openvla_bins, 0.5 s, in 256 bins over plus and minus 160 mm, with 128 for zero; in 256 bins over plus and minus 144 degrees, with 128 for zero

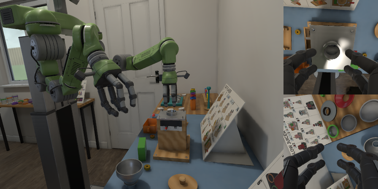R -52 36 495, 49 84 -23, -55 50 67, 24, tips 18 -20 146, 18 20 147, -18 20 146, -18 -20 147. L 140 36 844, 8 97 22, -25 23 -94, 55, tips 19 35 147, 18 -36 147, -18 -36 146, -18 36 147. Base. Camera 466, -8 -97 -21

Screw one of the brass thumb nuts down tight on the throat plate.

128 128 128 128 128 128 48 128 128 128 128 128 128 128 128 128 128 128 128 111 129 201 126 106 123 8 128 109 123 128 153 121 128 152 122 128 103 121 128 128 128
